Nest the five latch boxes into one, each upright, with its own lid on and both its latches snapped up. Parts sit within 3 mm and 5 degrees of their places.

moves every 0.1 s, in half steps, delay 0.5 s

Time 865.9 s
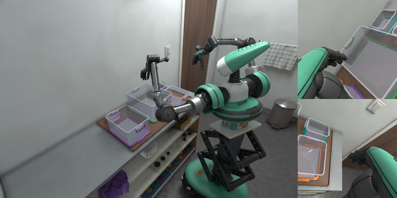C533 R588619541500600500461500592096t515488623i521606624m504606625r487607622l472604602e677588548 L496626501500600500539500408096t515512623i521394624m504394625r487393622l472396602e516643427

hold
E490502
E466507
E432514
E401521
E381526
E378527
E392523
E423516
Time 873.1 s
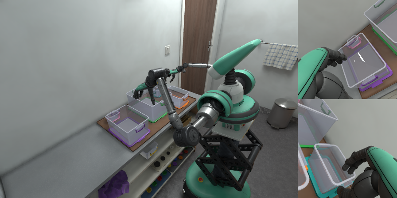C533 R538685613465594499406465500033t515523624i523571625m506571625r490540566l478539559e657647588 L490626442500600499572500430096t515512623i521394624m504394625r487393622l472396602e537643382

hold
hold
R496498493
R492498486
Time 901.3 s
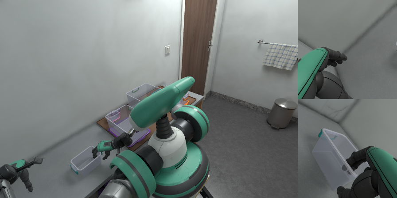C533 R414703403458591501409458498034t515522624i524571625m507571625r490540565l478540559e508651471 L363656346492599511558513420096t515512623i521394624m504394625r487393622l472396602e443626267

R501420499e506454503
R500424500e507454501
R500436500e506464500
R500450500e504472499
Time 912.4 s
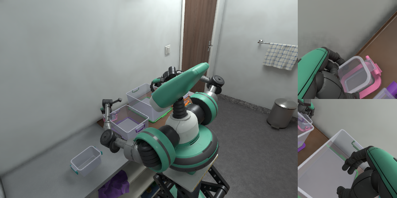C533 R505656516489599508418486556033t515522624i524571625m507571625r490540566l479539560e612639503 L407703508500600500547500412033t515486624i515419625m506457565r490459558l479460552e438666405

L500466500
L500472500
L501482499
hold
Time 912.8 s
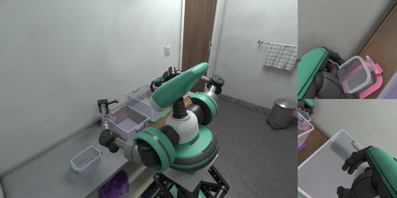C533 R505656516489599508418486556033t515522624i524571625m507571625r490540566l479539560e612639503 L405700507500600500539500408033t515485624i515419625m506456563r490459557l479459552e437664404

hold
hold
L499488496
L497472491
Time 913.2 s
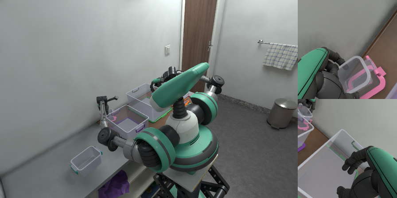C533 R505656516489599508418486556033t515522624i524571625m507571625r490540566l479539560e612639503 L405694507500600500539500408033t515485624i515419625m506455563r490458556l478458551e436661405

L494450486500498500500
L495432480
L493412476500496500500
L492402469500496500500
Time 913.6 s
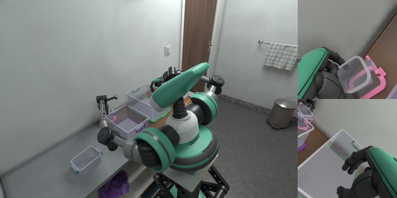C533 R505656516489599508418486556033t515522624i524571625m507571625r490540566l479539560e612639503 L405693507500600500539500408033t515485624i515419625m506455563r490458556l478458551e436661404

L488408459500494500500
L485424448500492500500
L479446433499490499500e474484453
L474464419499488499500
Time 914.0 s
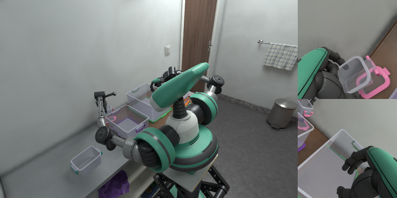C533 R505656516489599508418486556033t515522624i524571625m507571625r490540566l479539560e612639503 L403679503500600500540500409033t515485624i515419625m506455563r490458556l478458551e434656402

L471482405499486499500
L470496398499486499500
L469500396500486500500
L469504396499484501500
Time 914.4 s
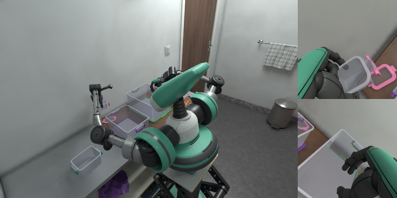C533 R505656516489599508418486556033t515522624i524571625m507571625r490540566l479539560e612639503 L400663492500600501546501411033t515485624i515419625m506455563r490458556l478458551e429651396

L470512401497484500500
L473524406499486499500
L475544418499488499500e501516415
L478562426499490499500
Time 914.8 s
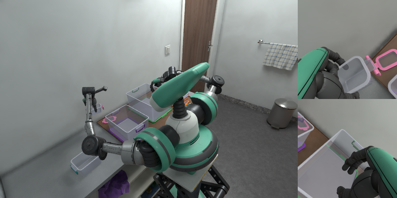C533 R505656516489599508418486556033t515522624i524571625m507571625r490540566l479539560e612639503 L394661471499600501555501416033t515485624i515419625m506455563r490458556l478458551e423655378

L481580435499492499500
L482588442499492499500
L484592446499492499500
L484590446500492500500
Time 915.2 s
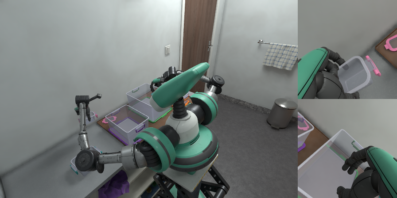C533 R505656516489599508418486556033t515522624i524571625m507571625r490540566l479539560e612639503 L388666452499600500564501423033t515485624i515419625m506455563r490458556l478458551e422658360

L486582452500492500500
L489568457499494501500
L493550470500496500500
L495532480500496500500
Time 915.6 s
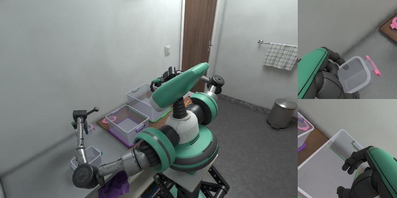C533 R505656516489599508418486556033t515522624i524571625m507571625r490540566l479539560e612639503 L384684439500600499568500427033t515485624i515419625m506455563r490458556l478458551e425663344

L497514491
hold
hold
hold
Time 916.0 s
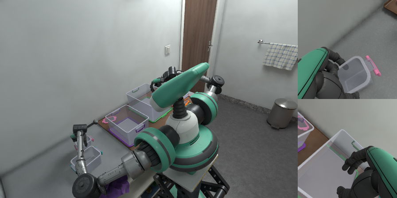C533 R505656516489599508418486556033t515522624i524571625m507571625r490540566l479539560e612639503 L381699430500600499571500430033t515485624i515419625m506455563r490458556l478458551e429663334

hold
L500506500
L500516500
L501522499
L501524499
L500518500
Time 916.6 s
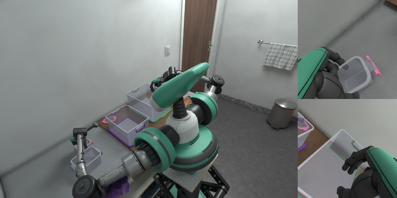C533 R505656516489599508418486556033t515522624i524571625m507571625r490540566l479539560e612639503 L381701429500600499572500431033t515485624i515419625m506455563r490458556l478458551e429663333

L500510500
L500508500
hold
hold
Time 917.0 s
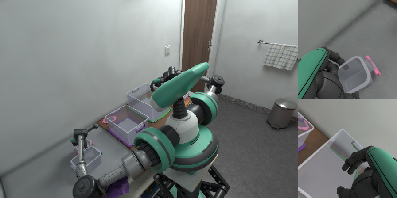C533 R505656516489599508418486556033t515522624i524571625m507571625r490540566l479539560e612639503 L381705429500600499572500431033t515485624i515419625m506455563r490458556l478458551e430664333

hold
Lt500494500i500506500
Lt500501500i500500501
Li500499500
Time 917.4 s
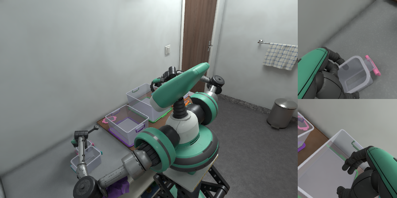C533 R505656515488599508418486556033t515522624i524571625m507571625r490540566l479539560e612639503 L381706429499600500572500431032t515485624i515420625m506455563r490458556l478458551e430664333

Lt500501500i500499500
Lt500502500i500499500
Lt500503500i500497500
Lt500509500i500491500m500501504r500500503l500501503
Lt500514501i500487500m500502507r500501504
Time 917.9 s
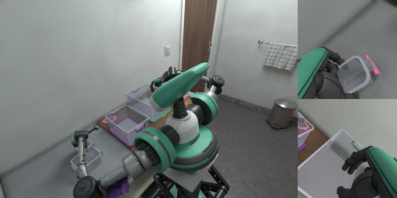C533 R505656516489599508418486556033t515522624i524571625m507571625r490540566l479539560e612639503 L381706429499600500572500431034t515486624i515419626m506455563r490458556l478458551e430665333

Lm500501508r501503505l501502506
Lm500501507r500501506l500501503
Lm500500505l500500503
Lr500499503l500500502
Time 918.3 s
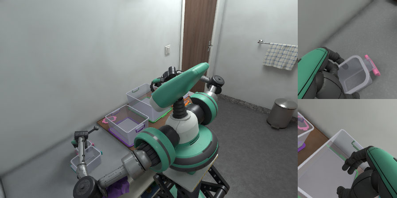C533 R505656516489599508418486556033t515522624i524571625m507571625r490540566l479539560e612639503 L381707429500600499572500431038t515488624i515417626m506455563r490458556l478458551e430665333

L500494500r500500502
L500488500m500500501r500500502
L501476501l501500501
L501462504
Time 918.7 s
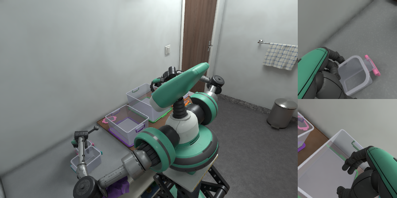C533 R505656516489599508418486556033t515522624i524571625m507571625r490540566l479539560e612639503 L381707429500600499572500431056t515502625i515404626m506457572r490460563l478460556e430665333

L504446513500502500500e491488511
L508436526500504500500l500501501
L512428541500506500500
L518426555500506500500
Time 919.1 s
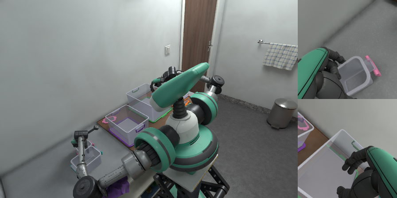C533 R505656516489599508418486556033t515522624i524571625m507571625r490540566l479539560e612639503 L381705429500600499572500431056t515502625i515404626m506457574r490460566l478460558e430664333

L519426565500508500500
L520428570500508500500
L523436575500510500500
L525448582500510500500
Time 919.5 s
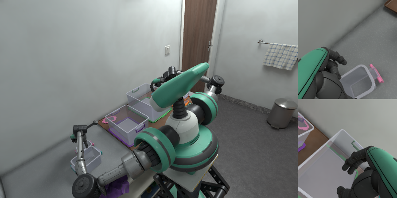C533 R505656515489599508418486556033t515522624i524571625m507571625r490540566l479539560e612639503 L382694433499600499571500429056t515502625i515404626m506457574r490460566l479461559e427663339

L526464587500510500500
L529480592500510500500
L529490598501512501500e505486582
L530496599503512500500e510484582
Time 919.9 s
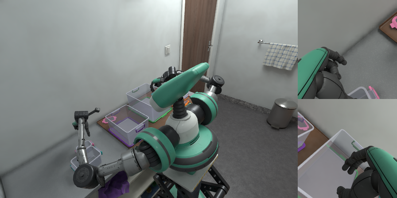C533 R505656516489599508418486556033t515522624i524571625m507571625r490540566l479539560e612639503 L386678447500600500567500425056t515502625i515404626m506457574r490460566l478461560e423662355

L530498599503512500500e518486584
L530502599501512501500e523484584
L530512594501512501500
L526524584501510501500
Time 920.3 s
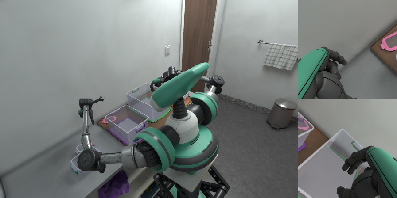C533 R505656516489599508418486556033t515522624i524571625m507571625r490540566l479539560e612639503 L392671466500600499561499420056t515502625i515404626m506457574r490460566l478461560e423660374

L520544570503508500500
L515564555503506500500
L509582541
L508594531501502501500
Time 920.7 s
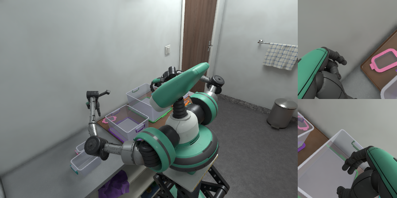C533 R505656516489599508418486556033t515522624i524571625m507571625r490540566l479539560e612639503 L398671487500600499553499415056t515502625i515404626m506457574r490460566l478461560e428656392

L508594526501504501500
L507582521
L505562517
L504542510500502500500
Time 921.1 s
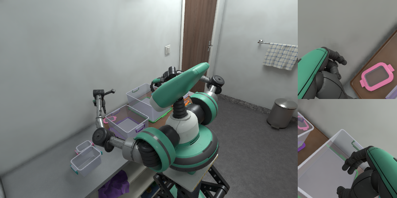C533 R505656516489599508418486556033t515522624i524571625m507571625r490540566l479539560e612639503 L403682501500600500548500412056t515502625i515404626m506457574r490460566l478461560e433659401

L503524506
hold
L500502500
hold
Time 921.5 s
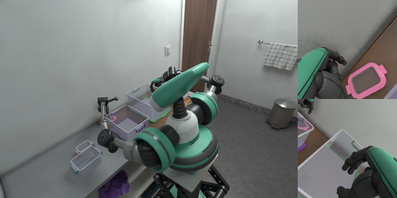C533 R505656516489599508418486556033t515522624i524571625m507571625r490540566l479539560e612639503 L404700507500600500546500411056t515502625i515404626m506457574r490460566l478461560e437665404

hold
hold
L500502503
L500508506
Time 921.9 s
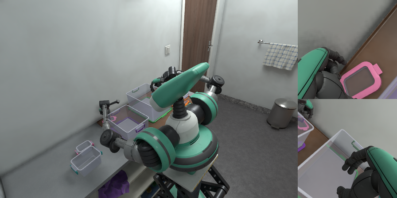C533 R505656516489599508418486556033t515522624i524571625m507571625r490540566l479539560e612639503 L405705508500600500545500411056t515502625i515404626m506457574r490460566l478461560e438666405

L500516506
L500524506
L501526504
L501524501
L500522497500500500500
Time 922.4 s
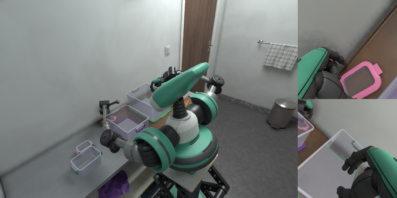C533 R505656516489599508418486556033t515522624i524571625m507571625r490540566l479539560e612639503 L405705508500600500545500411056t515502625i515404626m506457574r490460566l478461560e439666406

L497524497
R497502503
L499522499i502500500
hold
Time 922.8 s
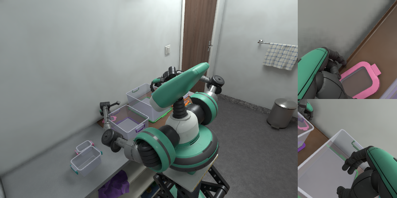C533 R505656515488599508418486556033t515522624i524571625m507571625r490540566l479539560e612639503 L405709510500600501545501411056t515502625i514405626m506457574r490460566l478461560e440668406

hold
Lt500496500i501505500
Lt500491499
Lt500491499i501506500
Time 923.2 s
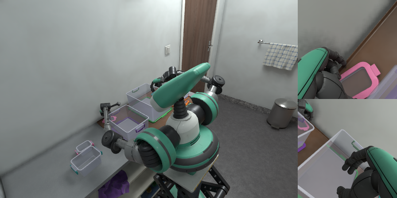C533 R505656515488599508418486556033t515522624i524571625m507571625r490540566l479539560e612639503 L405709510499600504545504411056t515502625i514405626m506457574r490460566l478461560e440669405

Lt500497500i501508501
Lt500498500i501509501
Lt500497500i501507501
Lt500492500i501511502m500500498r500500498l501499499
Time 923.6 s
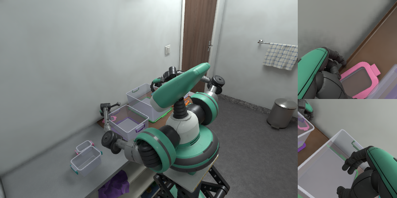C533 R505656515488599508418486556033t515522624i524571625m507571625r490540566l479539560e612639503 L405709510498600504545504411052t515498625i514405625m506457574r490460566l478461560e440669405

Lt501488500i502516502m500500497r500500497l501500497
Lt501489499i502517501m500500497l501500497
Lt500496500i502512501m500500497r500500497l501500497
Lt500496500i502514501m500500497r500500497l500500498
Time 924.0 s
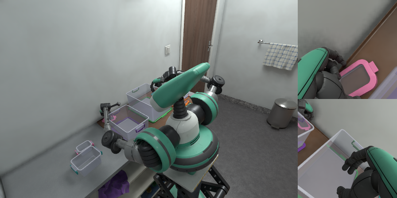C533 R505656515488599508418486556033t515522624i524571625m507571625r490540566l479539560e612639503 L404709510498600504545504411047t515493624i514406624m506457574r490460566l478461560e440669406

Lt499509501i500501500m500500503r500500502l500500503
L499518496t499511501r500500502
L499516496t499512500
L499512496t499511500r500500502
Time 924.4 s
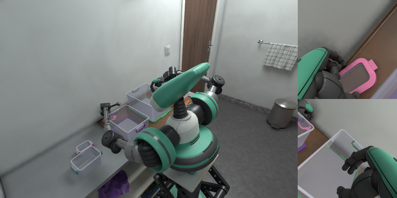C533 R505656515488599508418486556033t515522624i524571625m507571625r490540566l479539560e612639503 L405710510499600503545503411033t516484624i515414626m506457571r490460563l479461557e440669406

L497508497t500503500i501501500
L497502497t501498500
L499494496
L500488497t500497500
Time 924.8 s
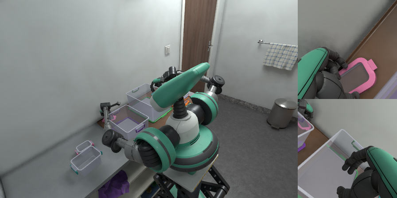C533 R505656515488599508418486556033t515522624i524571625m507571625r490540566l479539560e612639503 L405710510499600502545502411042t515492625i514414625m506457574r490460564l479461559e440668406

L499480499e494484500
L500474500
L500470500
L503470500
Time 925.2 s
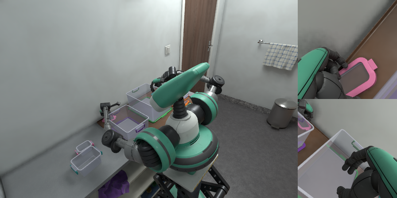C533 R505656516489599508418486556033t515522624i524571625m507571625r490540566l479539560e612639503 L405709509500600501545501411043t515494624i515414625m506457574r490460566l479461560e440668406

L501472499
L499476499
L500482500
L500490500
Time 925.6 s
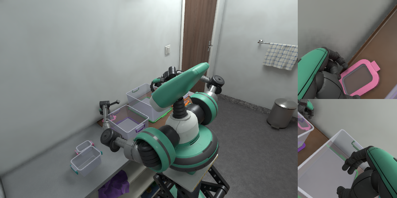C533 R505656515489599508418486556033t515522624i524571625m507571625r490540566l479539560e612639503 L404704509500600501545501411042t515492625i515415625m506457574r490460566l479461560e439665406

hold
hold
hold
hold
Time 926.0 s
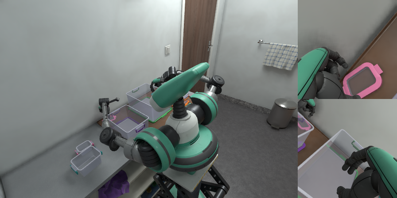C533 R505656515489599508418486556033t515522624i524571625m507571625r490540566l479539560e612639503 L404699509500600501545501411042t515492625i515415625m506457574r490460566l479461560e438663406

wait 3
L503490497500498500500
L501476493
L500454486500496500500
L502438482500496500500
L503418475500494500500
L505406470499492499500
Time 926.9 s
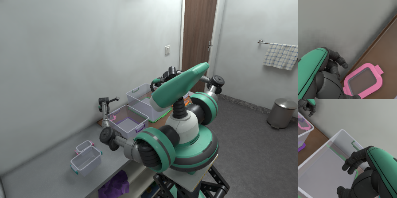C533 R505656516489599508418486556033t515522624i524571625m507571625r490540566l479539560e612639503 L404699509500600500545500411042t515492625i515415625m506457574r490460566l479461560e438663406

L503404466499492499500
L505412462500492500500e480466480
L506428449500488500500
L508448436499484499500
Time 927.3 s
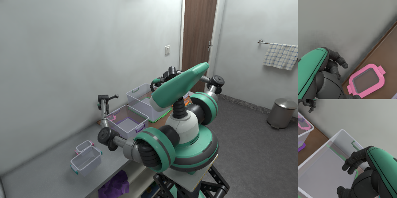C533 R505656515489599508418486556033t515522624i524571625m507571625r490540566l479539560e612639503 L405689506500600501548501412042t515492625i515415625m506457574r490460566l479461560e435660403

L509474424499480499500
L509498415499480499500
L509516421499480499500
L509524432499482499500
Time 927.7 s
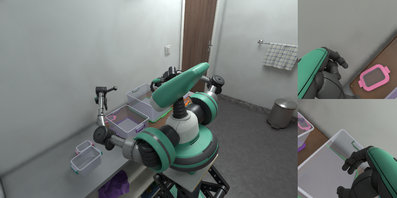C533 R505656516489599508418486556033t515522624i524571625m507571625r490540566l479539560e612639503 L406669498499600501554501416041t515492625i515415625m506457574r490460566l479461560e431654398

L508522451499488499500
L503518469499494499500
L502510484
L501504496497498500500
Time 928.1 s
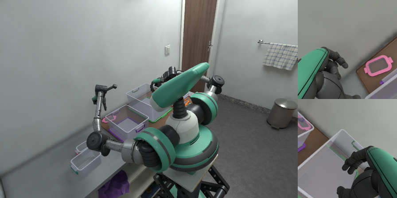C533 R505656515489599508418486556033t515522624i524571625m507571625r490540566l479539560e612639503 L408665482500600501565501424041t515492625i515415625m506457574r490460566l479461560e426657386

L500500500
L500500500500500500500
hold
hold
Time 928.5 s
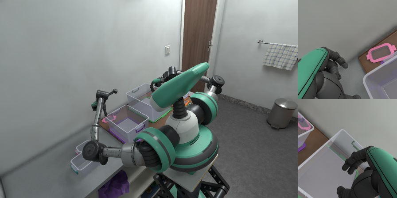C533 R505656515489599508418486556033t515522624i524571625m507571625r490540566l479539560e612639503 L409669473500600501571501430041t515492625i515415625m506457574r490460566l479461560e424661379

L497500511500502500500t500499500i500503500
L497500525500506500500t500493500i500509500
L494502542500510500500t500489500i500512500
L492504558500512500500t500489500i499512500
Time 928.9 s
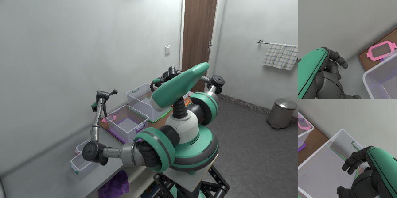C533 R505656516489599508418486556033t515522624i524571625m507571625r490540566l479539560e612639503 L409669473500600500571500430041t515492625i515415625m506457574r490460566l479461560e424661379

L491508573500516500500t500490500i500512500
L489514583500518500500t500491500i500512500
L491528582501518501500t500491500i500505500
L491542573501516501500t500489500i500505500e524492550
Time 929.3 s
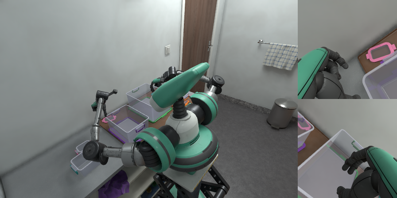C533 R505656515489599508418486556033t515522624i524571625m507571625r490540566l479539560e612639503 L408669476500600500569500428036t515489625i515420625m506457574r490460566l479461560e425660383

L491560559501514501500t500497499i500504499
L494572548501510501500t500494498i501510498m500500498r500499498l500500498
L495584538501508501500t500498500i500502500m500500501r500500501l500500501
L497588534503508500500t500497500i500501500m500500501r499500500l501500500
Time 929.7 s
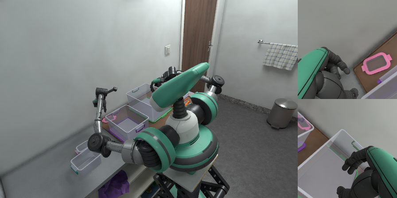C533 R505656515489599508418486556033t515522624i524571625m507571625r490540566l479539560e612639503 L406672492501600499560499420016t515477625i515435626m506457574r490460566l479461560e430657396

L497582528503506500500t500502501i499497501r500500501l500500501
L497568523501504501500t501500500i500499500
L497548514t500499500i500498500
L500530508501502501500t500499500i500499500
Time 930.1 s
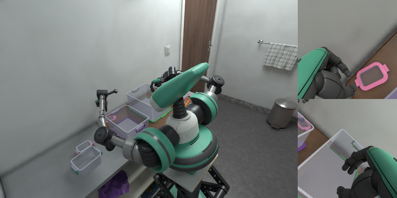C533 R505656516489599508418486556033t515522624i524571625m507571625r490540566l479539560e612639503 L405685504500600499552499415005t515469623i516442624m506457573r490460565l479461559e435659404

L500514503
hold
L500500500
hold
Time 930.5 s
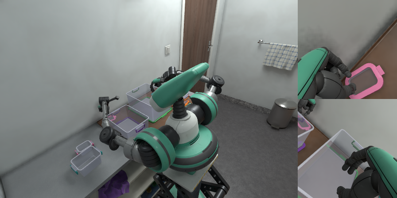C533 R505656516489599508418486556033t515522624i524571625m507571625r490540566l479539560e612639503 L404701510500600500549499413005t515469624i516440625m506457574r490460566l479461560e439663408

hold
hold
hold
L501504501
L501510501
